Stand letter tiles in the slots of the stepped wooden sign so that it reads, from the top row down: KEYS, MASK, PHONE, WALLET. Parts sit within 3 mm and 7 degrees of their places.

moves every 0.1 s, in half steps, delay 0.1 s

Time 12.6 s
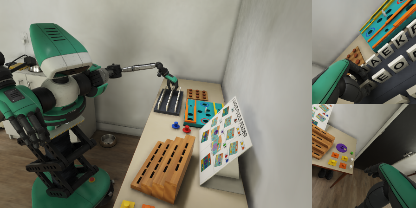C529 R416596370500600499586499449096t515488623i521606624m504606625r487607622l472604602e322591388 L541674623509599509402507519006t515465624i524444626m506445626r490460566l479461560e433637607

Lt500498499i500501499m500501499
Lt501492497i499502498m500504498r500500498l500500498
Lt501486496i499504498m499506497r500500497l501500497
Lt501485495i499506498m499507497
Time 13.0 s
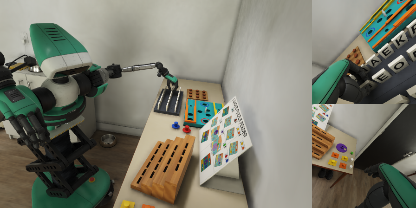C529 R416596371500600499586499449096t515488623i521606624m504606625r487607622l472604602e322591388 L541674623509599509402507519004t515464624i524445625m506445625r490460564l479461558e433637607

Lr500500497l501499497
L500496500t501487496r500500497
L500478500r500500497l500500498
L498454499r500500497l500500498
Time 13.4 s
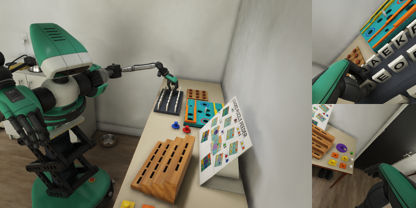C529 R416596371500600499586499449096t515488623i521606624m504606625r487607622l472604602e322591388 L541672623509599509402507519003t515463624i524445625m506445625r490460561l479460555e433637607

L498424496
L499404490r500499497l500499498
L496414467
L490438441e500498500
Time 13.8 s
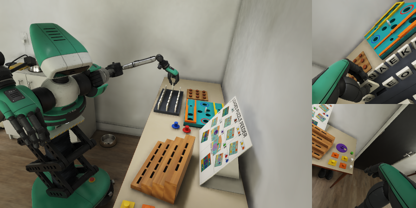C529 R416596371500600499586499449096t515488623i521606624m504606625r487607622l472604602e322591388 L541655620509599509402507519003t515463624i524445625m506445625r490459558l479460553e435633607

L486464416500502500500r499499499l500499498e490508501
L484484400e485510503
L482496392499504502500
L481498389499504502500r500499499
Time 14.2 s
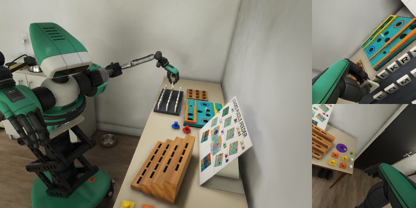C529 R416596371500600499586500449096t515488623i521606624m504606625r487607622l472604602e322590388 L538651600509599509402507520003t515463624i524445625m506445625r490458557l478459551e433635608

L482496388
L481498389499504502500e505498499
L481496389499506502500e513496498
L483496390498506499500e519494495
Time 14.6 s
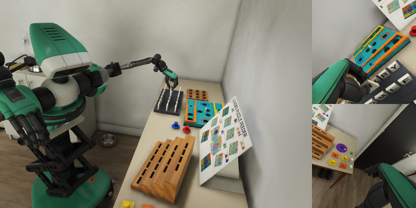C529 R416596371500600499586499449096t515488623i521606624m504606625r487607622l472604602e322590388 L534650576509599509403507523003t515463624i524445625m506445625r490458556l478459551e433634608

L483500390500506500500e527492493
L483498390500506500500
L481500389499506502500
L481500389
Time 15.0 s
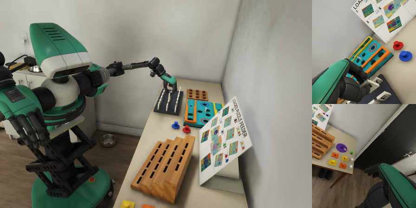C529 R416596371500600499586499449096t515488623i521606624m504606625r487607622l472604602e322590388 L530650553510599509404507526003t515463624i524445625m506445625r490458556l478459551e440631606

L483502390500504500500
L483502390500506500500
L482502392500506500500
L480502391498506499500
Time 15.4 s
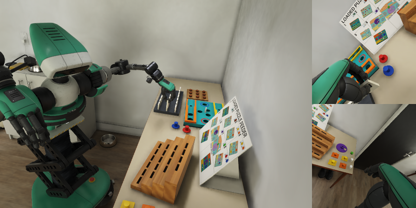C529 R416596370500600499586499449096t515488623i521606624m504606625r487607622l472604602e322590388 L526650529510599509405507530003t515463624i524445625m506445625r490458556l478459551e452625601

L481502389498506499500
L483502390
L482504392500504500500e569470441
L482504392500506500500e565464436
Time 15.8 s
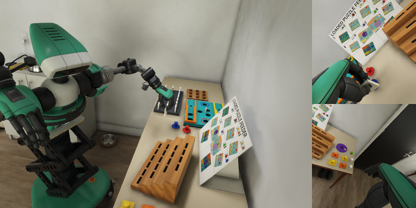C529 R416596370500600499586499449096t515488623i521606624m504606625r487607622l472604602e322590388 L523651506511599508406507533003t515463624i524445625m506445625r490458556l478459551e466619590

L482504392
L483506390
L483508390500502500500
L483510393
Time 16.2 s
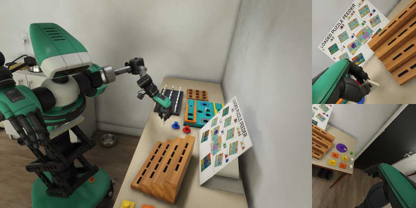C529 R416596370500600499586499449096t515488623i521606624m504606625r487607622l472604602e322590388 L519652482511599508407507535003t515463624i524445625m506445625r490458556l478459551e479613572

L483520405498502499500e535484416
L485534422498502499500e524490431
L492546454
L498550480
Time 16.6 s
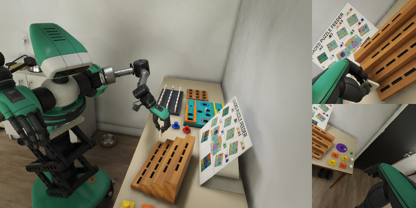C529 R416596370500600499586499449096t515488623i521606624m504606625r487607622l472604602e322590388 L516659466511599508407507536003t515463624i524445625m506445625r490458556l478459551e484611557

L499536497
hold
hold
hold
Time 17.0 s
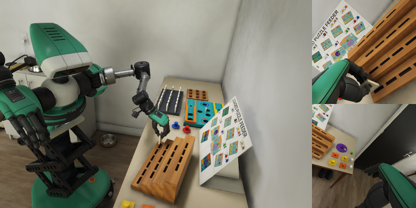C529 R416596370500600499586499449096t515488623i521606624m504606625r487607622l472604602e322590388 L516664465511599507407508536003t515463624i524445625m506445625r490458556l478459551e485613556

hold
L500512500500504500500
L503524499502506501500
L503524499
L500516500500502500500i498507498
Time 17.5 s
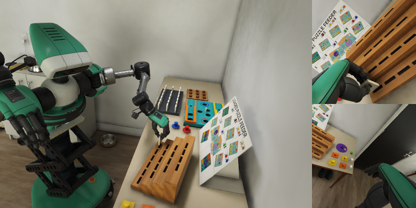C529 R416596370500600499586499449096t515488623i521606624m504606625r487607622l472604602e322590388 L516667465511599508408507538003t515463624i524445625m506445625r490458556l478459551e485615556

L500512500
L500510500
L500512500
L497514501
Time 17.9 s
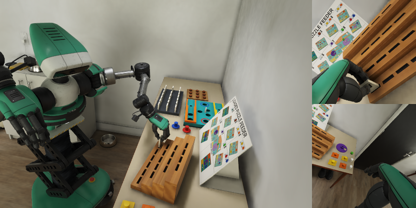C529 R416596370500600499586499449096t515488623i521606624m504606625r487607622l472604602e322590388 L517670465511599508408507539003t515463624i523445626m506445625r490458556l478459551e485616556

L499516502
L500516500
L500510500
hold
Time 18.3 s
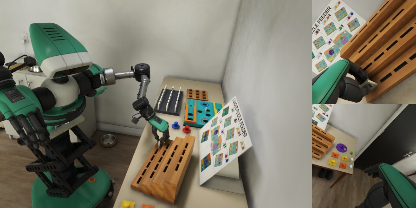C529 R416596370500600499586499449096t515488623i521606624m504606625r487607622l472604602e322590388 L516673465511599508408507539003t515463624i523445626m506445625r490458556l478459551e485617556

hold
L499500502t501493498i499503499m500503499
Lt500501500i500501500m500501500
L499500502i500499500m500499500
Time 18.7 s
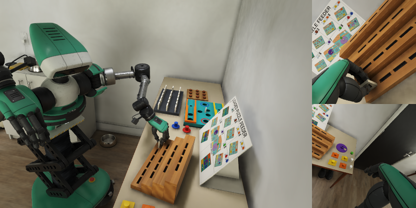C529 R416596370500600499586499449096t515488623i521606624m504606625r487607622l472604602e322590388 L516673465511599508408507539004t515464624i523445626m506445626r490458556l478459551e485617556

Lt500501500i500498500m500498500
Lt500501500i500497500m500497500
Lt500503500i500497500m500497500
Lt500502500
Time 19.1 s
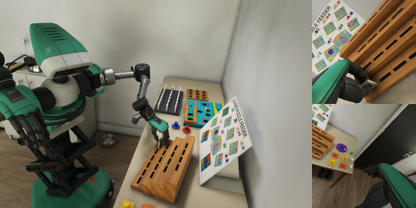C529 R416596370500600499586499449096t515488623i521606624m504606625r487607622l472604602e322590388 L516673465511599508408507539009t515466624i523442626m506442626r490458556l478459551e485617556

L500486500t500501500i500498500m500498500r500502502l500502502
L500466500t500499500m500497500e497480501
L500450512t500503500i500495500m500495500r500501504l500501503
L502444533r500501504
